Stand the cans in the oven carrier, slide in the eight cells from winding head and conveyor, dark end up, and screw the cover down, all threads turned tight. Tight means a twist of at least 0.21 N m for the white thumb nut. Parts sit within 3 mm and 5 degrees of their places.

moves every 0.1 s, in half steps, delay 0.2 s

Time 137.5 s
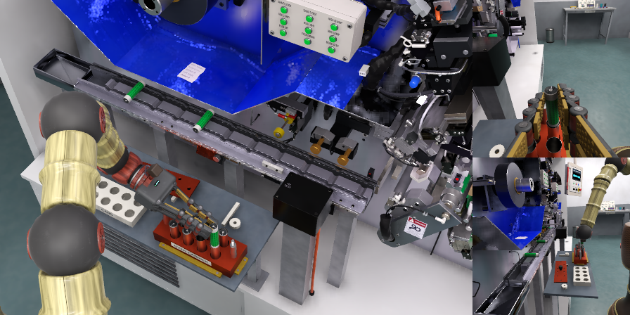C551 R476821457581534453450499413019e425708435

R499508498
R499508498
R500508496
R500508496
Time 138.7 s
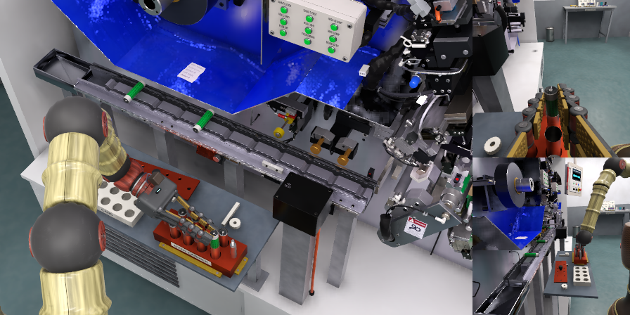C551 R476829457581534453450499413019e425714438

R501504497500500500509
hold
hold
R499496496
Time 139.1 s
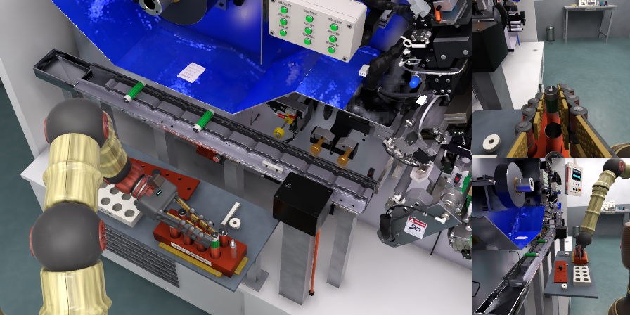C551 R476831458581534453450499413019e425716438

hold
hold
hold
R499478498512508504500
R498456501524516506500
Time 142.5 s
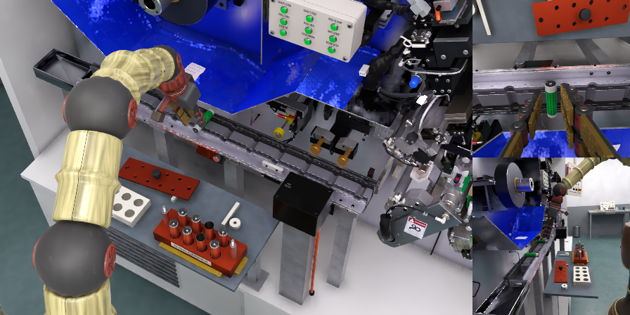C551 R467805528517594529414500550028e443684419

hold
hold
R503506501
R504516505
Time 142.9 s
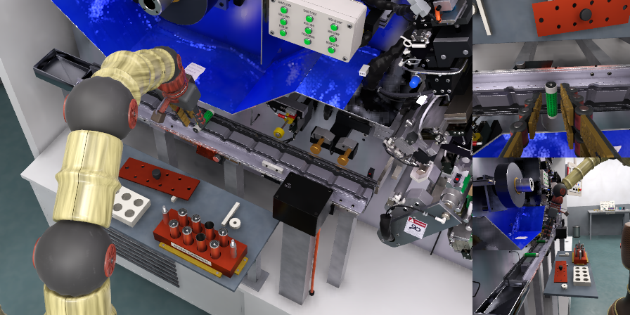C551 R467805528517594529413500550028e444684419

R505520507
R504518505500500500472
R503516503
R503512501
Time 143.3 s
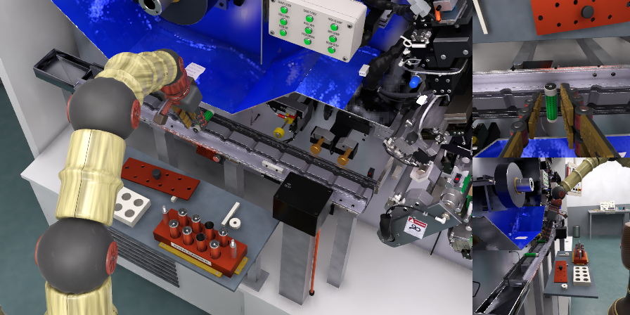C551 R468810530517594529414500550028e444688422

R502506499502500499500
hold
hold
R493478488
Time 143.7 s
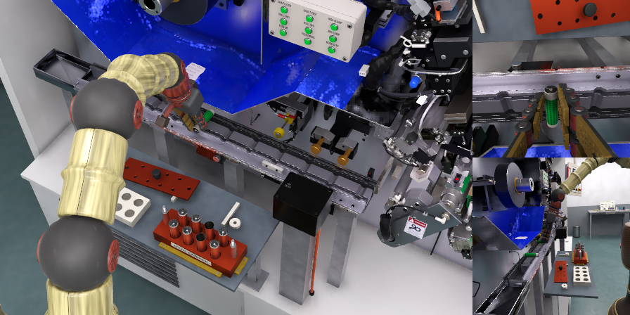C551 R468812531517594530413500550020e444689423

R487458473
R477456447495496498500
R473470423483490496500
R486488424471480492500
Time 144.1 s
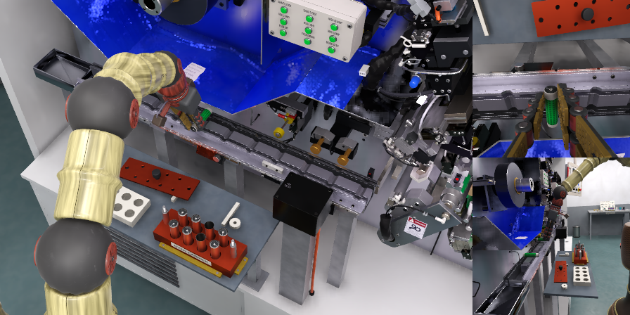C551 R465807525517594529413501549019e443683417

R502498437460470490500
R510506443453468490500
R512504442453468488500
R511502440453466488500
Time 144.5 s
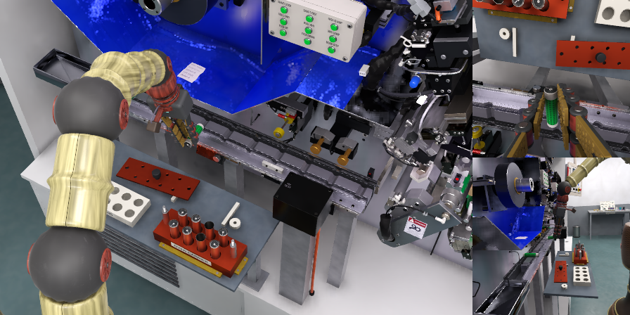C551 R464806510521598507406518529019e441682417

R510500436455466487500
R511500438455468487500
R513500439454468486500
R513502439452466486500
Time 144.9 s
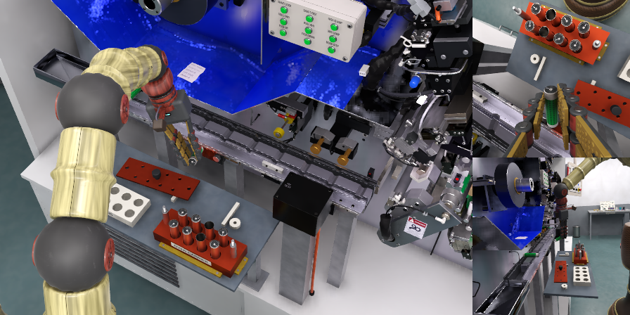C551 R467807498531593481405531497019e439686422

R511502440453466488500
R511502440455468487500
R511502440454468486500
R512502442454466486500
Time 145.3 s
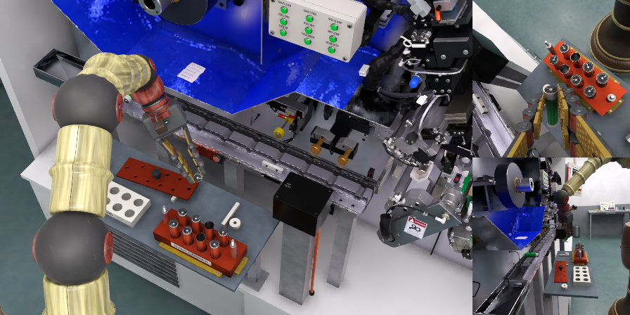C551 R469808485546579460413532463019e435691427

R512504446453466488500
R512510453453466488500
R508520460455468487500
R506530472456468487500
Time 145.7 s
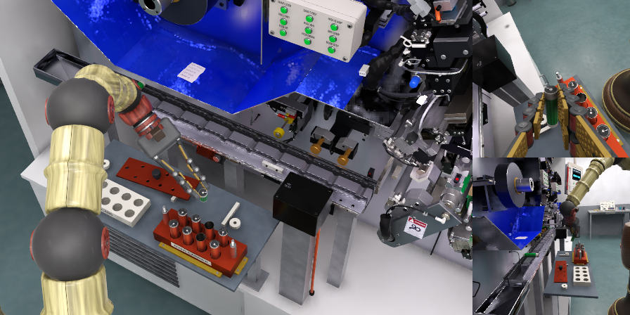C551 R472810474564559450429521433019e430698431

R504536483457468489500
R502530493467476491500
R500520496480484493500
R500508496490492497500
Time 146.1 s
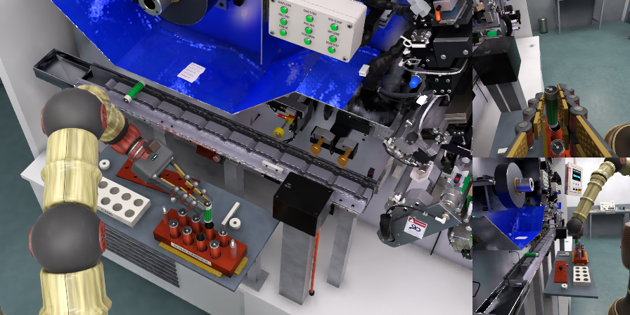C551 R472818471579537451446502416019e424711438

hold
hold
hold
hold
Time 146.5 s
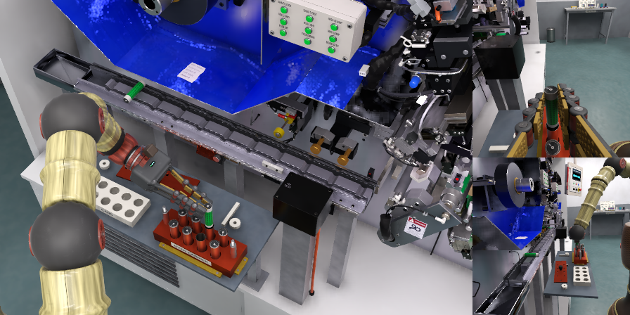C551 R473819471581534452450499414019e423713439

hold
hold
R501494497
hold
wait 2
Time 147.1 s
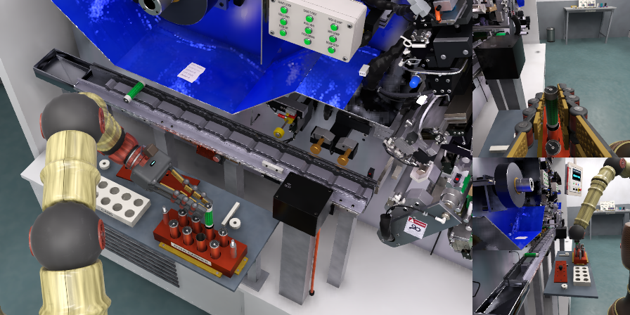C551 R473819471581534452449499414019e423713439

R499498498
R501502497
R502504495
R502504495
R501504497
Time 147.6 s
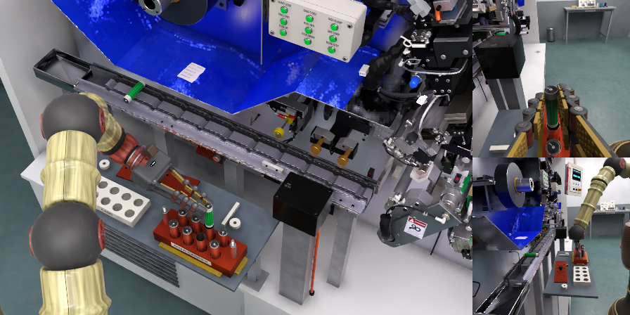C551 R473820471581534452449499414019e424713439

R499506498
R499508496
R499512496
R501494497500500500500
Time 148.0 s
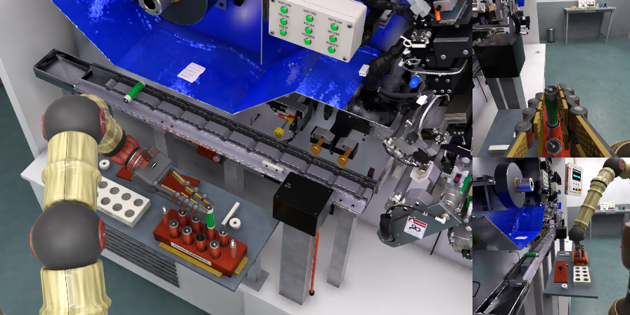C551 R473821471581533452449500414019e423715440

hold
hold
R500498494
hold
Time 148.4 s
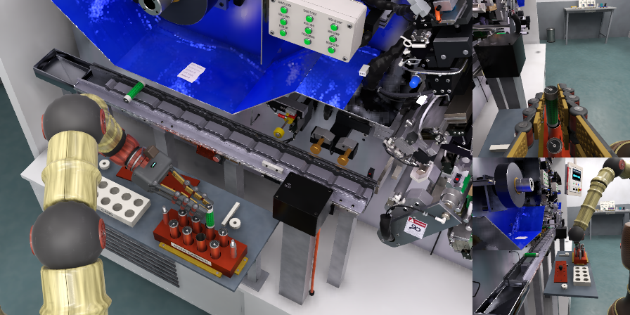C551 R473821471581534452449500414019e423714439

hold
R501490497501498502500
R500486496
R499486496
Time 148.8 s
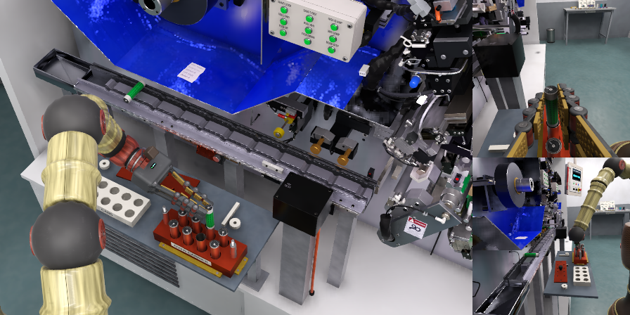C551 R473821471581534453450499413019e423714439

hold
hold
R501498497
hold
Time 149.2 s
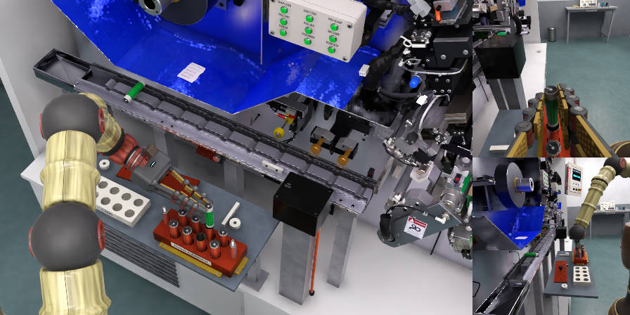C551 R473819471581534453450499413019e423713439

hold
hold
R499496498
R497500499
R497504497
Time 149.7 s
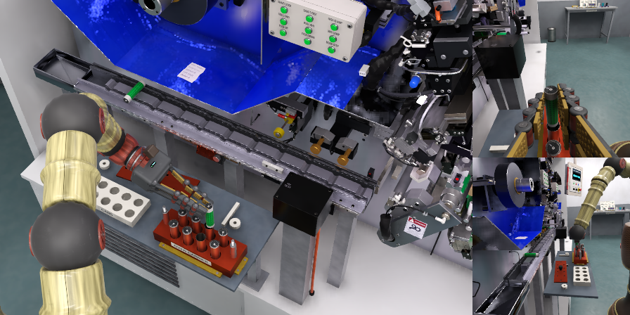C551 R473820471581534453450499413019e423713439

R499504496
R501504497
R501506497
R500508496
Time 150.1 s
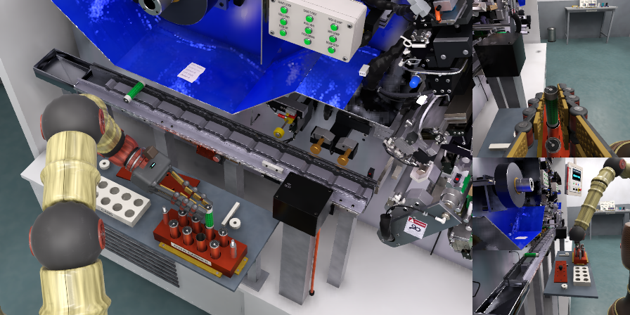C551 R473821471581534453450500413019e423714439

R500508496
R499508496
R499508498
R501508497
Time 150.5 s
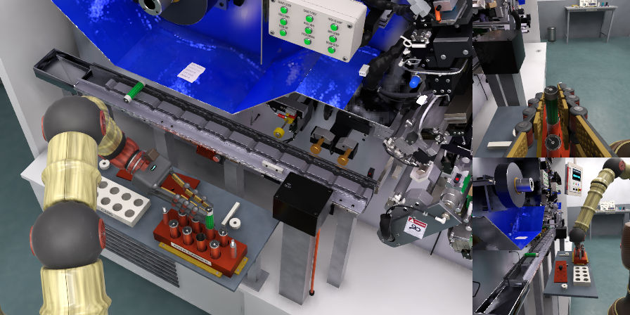C551 R473824471581534453450499413019e423716440

R501506497
R500506496
R499508496
R499508498
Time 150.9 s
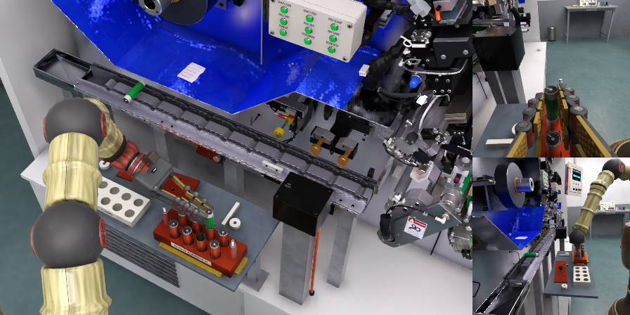C551 R473826471581534453450499413019e423718441

R499508498
R501508497
R500508496
R500508496
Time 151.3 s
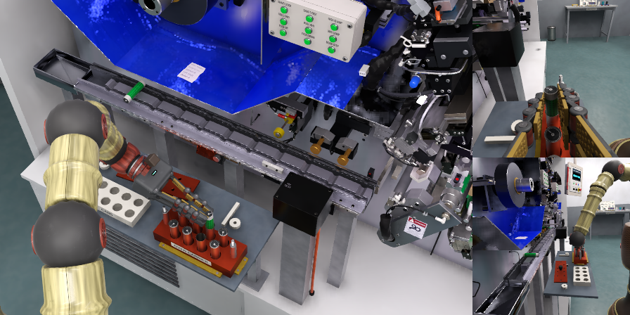C551 R473829471581534453450499413019e423720441

R500504496500500500510
R501500497500500500509
hold
hold
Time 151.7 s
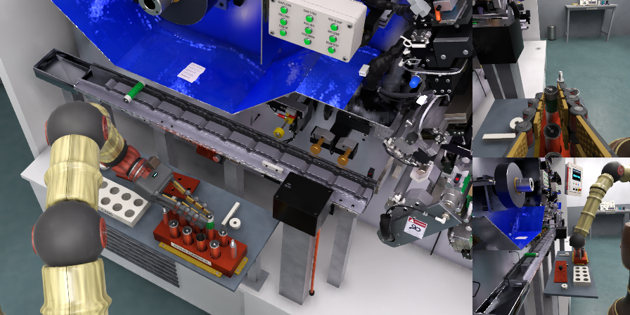C551 R473830471581534453450499413019e423721442

hold
hold
hold
hold
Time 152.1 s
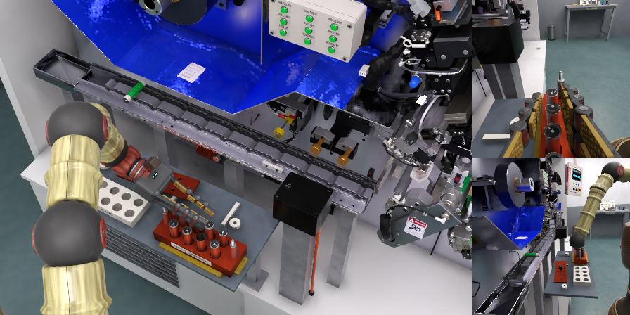C551 R473830471581534453450499413028e423721442

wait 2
R497470499511508502500
R493446503524518506500
R482432520533526509500
R469436537540530510500
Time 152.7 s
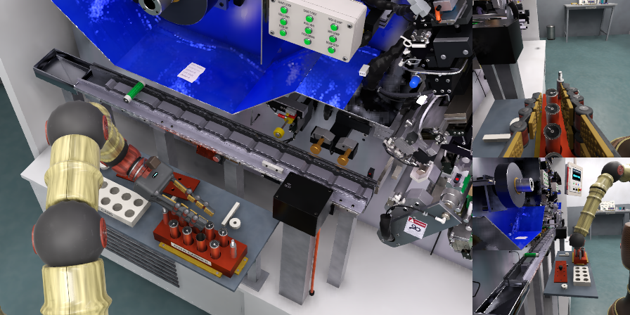C551 R472827471579538452447504415028e424715440

R453448563543532511500
R441464580543532511500
R437474586543532511500
R435476587545532513500
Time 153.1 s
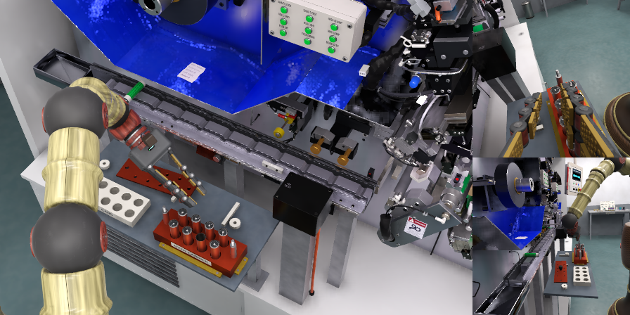C551 R465815482564558450429522433028e426706437

R437474586545532513500
R437472586545532513500
R435474587545532513500
R433472588544532513500
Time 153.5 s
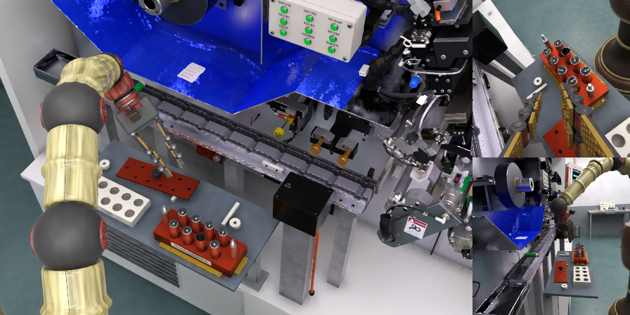C551 R451810501548578459414533461028e425704437

R436474589544532513500
R436472589545532511500
R437474586545532511500
R436472589545532513500
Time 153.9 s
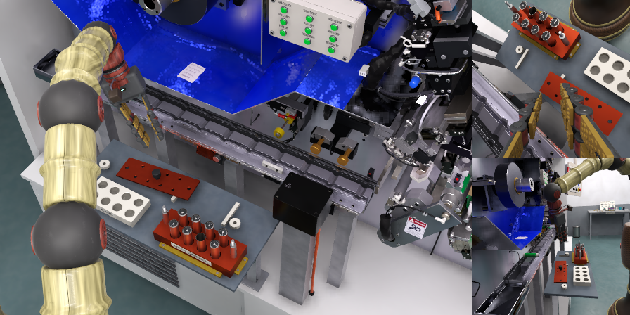C551 R437805521532592477405532494028e424704438

R436472589545530513500
R437476588547530512500
R450490581547532512500
R468506572545530513500
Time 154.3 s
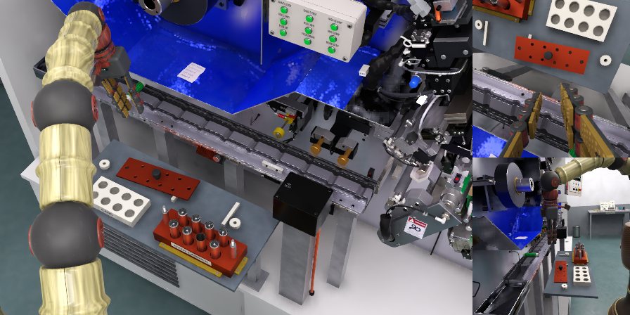C551 R423800541522598502406521526028e420704438

R488524554536524510500
R504532533526516507500
R505524513515508505500
R503504501507502502500
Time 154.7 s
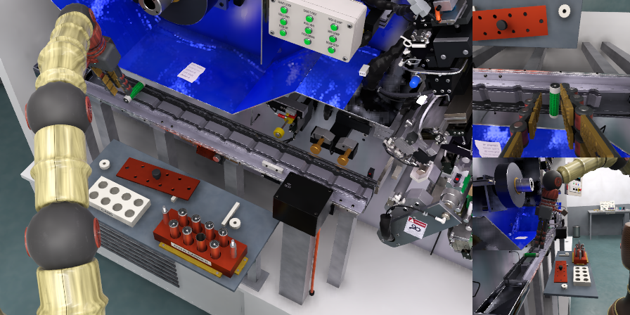C551 R417803556518595525412504548028e420706437

hold
hold
hold
hold
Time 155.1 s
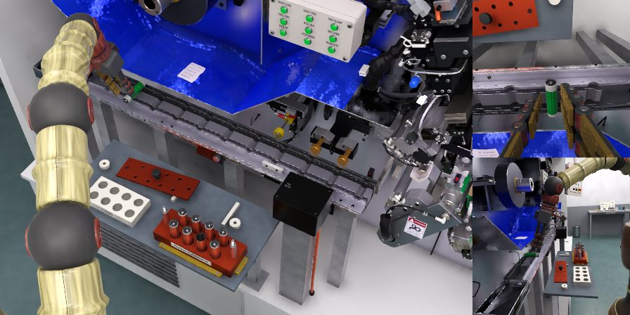C551 R418805557517594529414500550028e420705437

R501498497
hold
R500498496
R500496496
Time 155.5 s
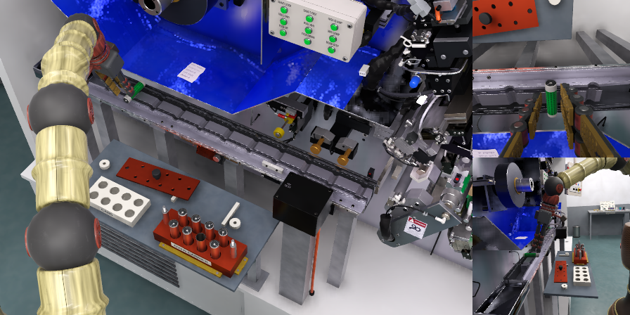C551 R418805557517594529413500550028e420705437

hold
hold
R502510499
R503524503500500500472
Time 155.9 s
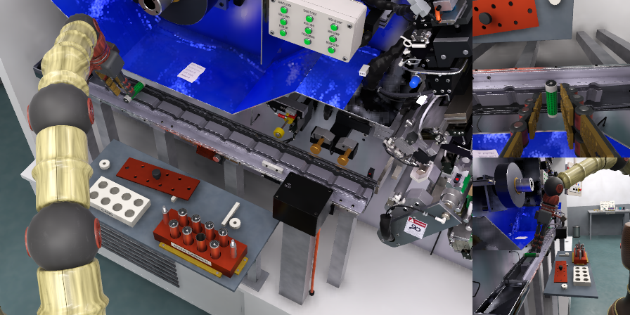C551 R418805557517594529413500550028e420705437

R506530504
R506524504
R503512501
hold
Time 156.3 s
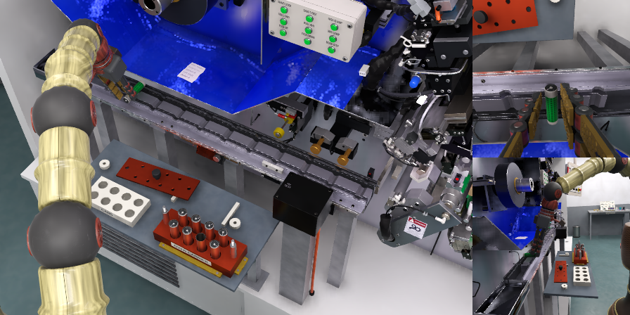C551 R419812559517594529413500550027e420710439

R500494496
hold
hold
hold
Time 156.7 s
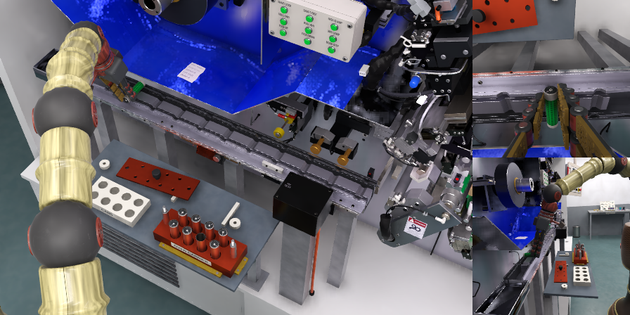C551 R419812559517594529413500550019e421710439

hold
hold
R499492496
hold
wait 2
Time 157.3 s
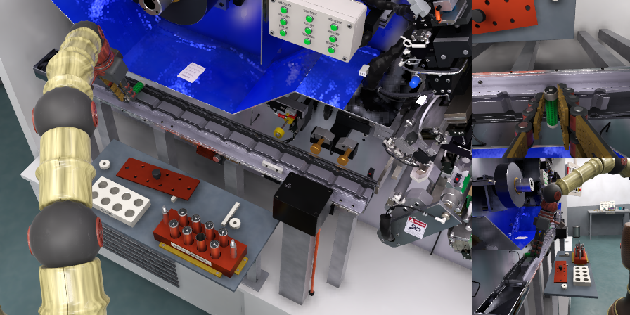C551 R419812559517594529413500550019e420710439

R494474485
R489456470
R483452440495496498500
R487472411483490496500
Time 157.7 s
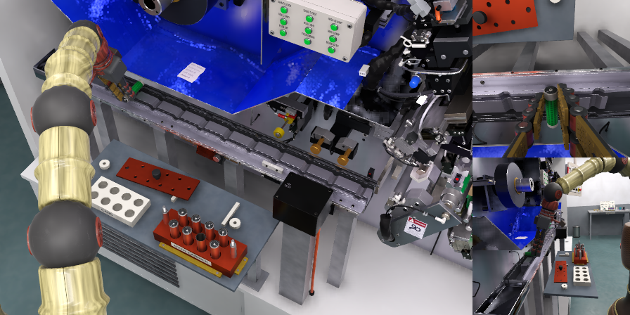C551 R418808556517594530413500550019e420705437

R510488404471480492500
R540500408460472490500
R556506410453470490500
R559504409453468488500
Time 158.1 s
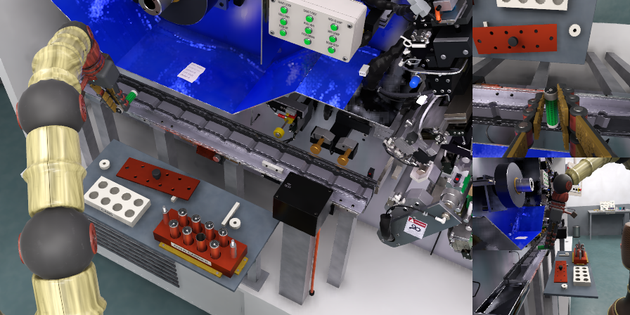C551 R420805537519597515408513536019e421696431

R558502405453468488500
R555498404455468487500
R553498405454468486500
R556500406452466486500
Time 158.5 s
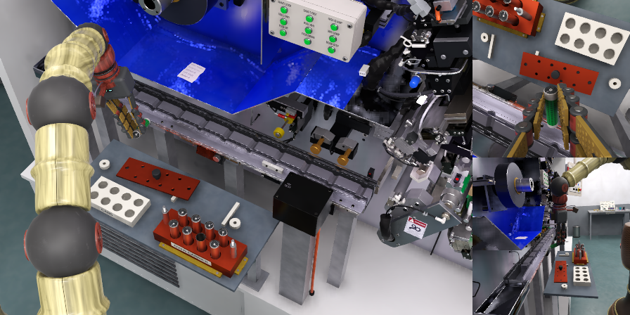C551 R432806518527595488404528506019e424695431

R559502407452466486500
R559502407454468486500
R559500407455468487500
R557500408453468488500
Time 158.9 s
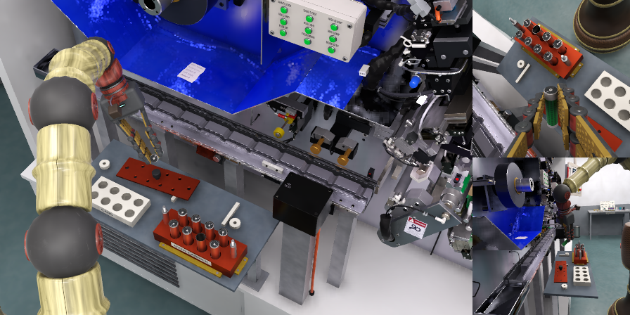C551 R445807498542584466410533472019e425696431

R557500408452468486500
R557500408454468486500
R557500408454466486500
R556504412455466487500
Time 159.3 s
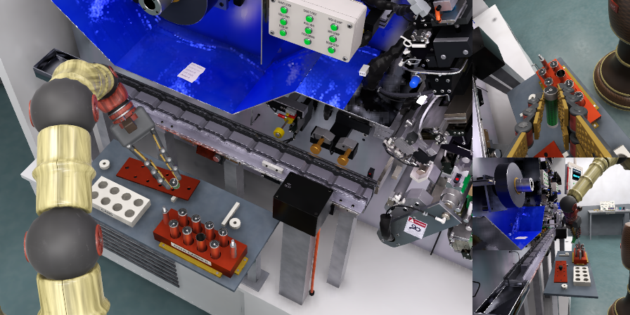C551 R457808479559565452423526441019e425696430

R548518424455468487500
R536534443456470487500
R520544469463474488500
R506542487474480493500
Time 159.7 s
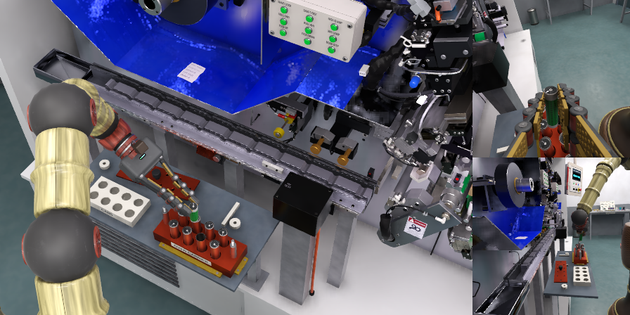C551 R467812463575543450442509419019e423701431

R500524496486490497500
R502506495
hold
hold
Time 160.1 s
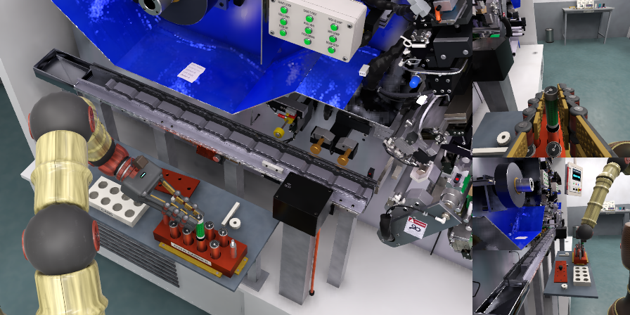C551 R468819462581534452449500414019e420709435

hold
hold
R497498499
R497498499
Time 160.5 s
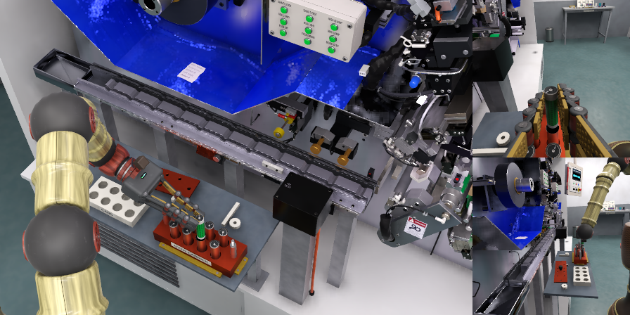C551 R468819462581534452449500414019e420709435

R499498498
hold
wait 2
R499498498
R499502498
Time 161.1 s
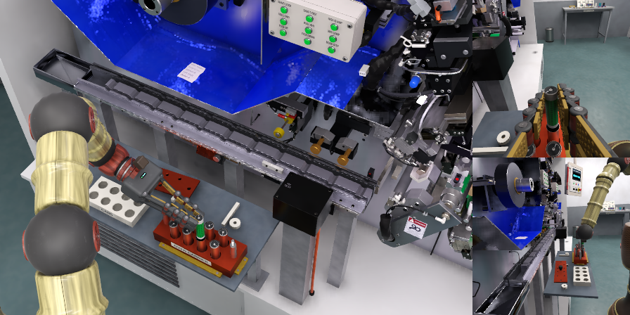C551 R468819462581534452449500414019e420709435

R499504498
R501506497
R500506496
R500504496
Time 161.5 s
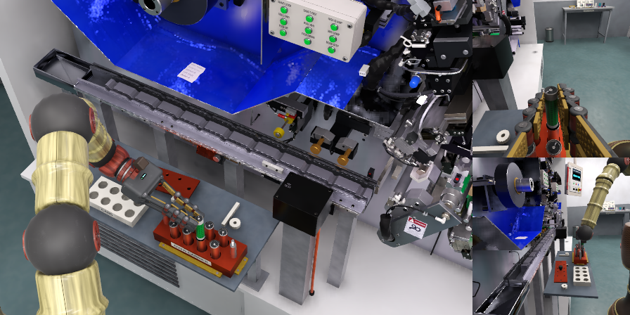C551 R468821462581534452449500414019e420710436

R499504498
R499508498
R499508498
R500508496
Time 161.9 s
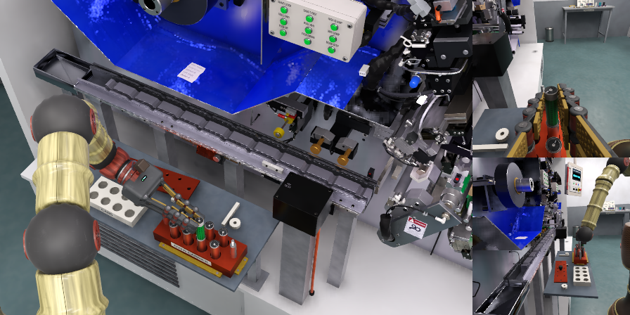C551 R468823462581534452449500414019e420712437

R500508496
R500508496
R499506498
R499508498
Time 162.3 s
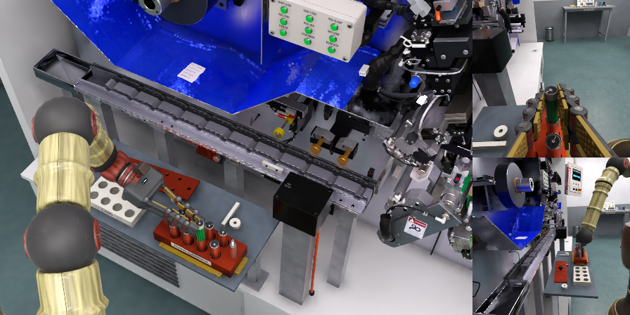C551 R468825462581534452449500414019e420714437

R500508496
R500508496
R499508498
R499508498
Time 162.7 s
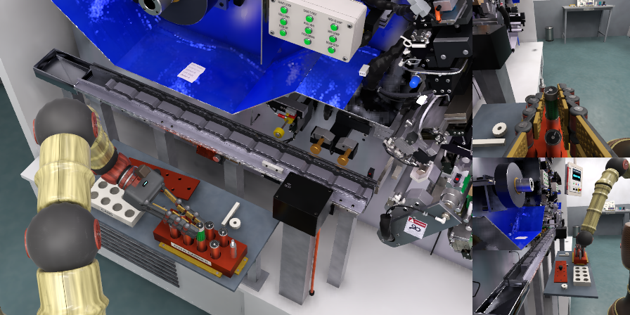C551 R468828462581534452449500414019e420716438

R499508498
R501506497500498500510
R500502496500500500509
hold
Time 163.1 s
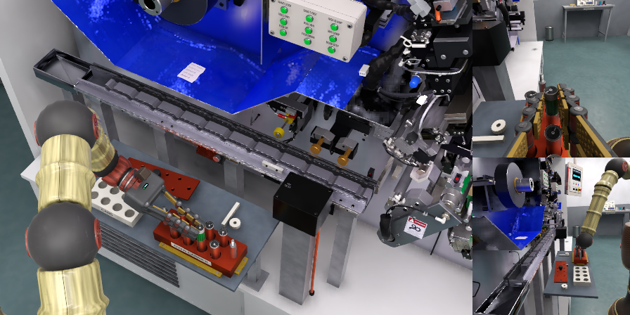C551 R468830462581534453450500414019e420718439

hold
hold
hold
hold
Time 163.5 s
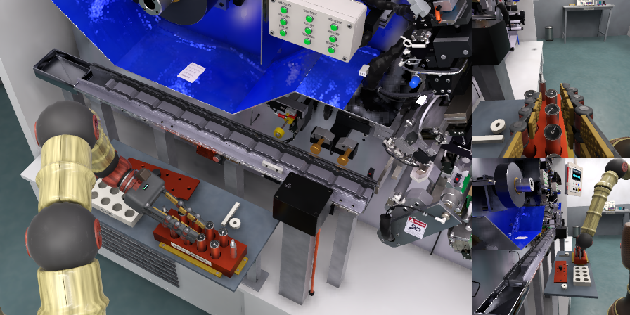C551 R468830462581534452449500414028e420718439

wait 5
R500478496511508502516
R499458498522518507500
R492448512532528511500
R484452525539536513500
R473464547542540514500
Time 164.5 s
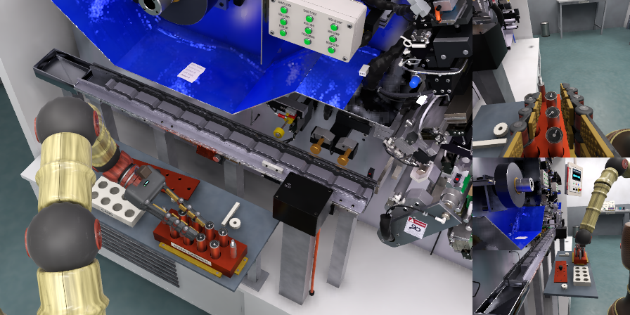C551 R468825462576542450442507419028e423709435

R465478560542540514500
R462488568544538513500
R463490570544538513500
R463494570542538514500
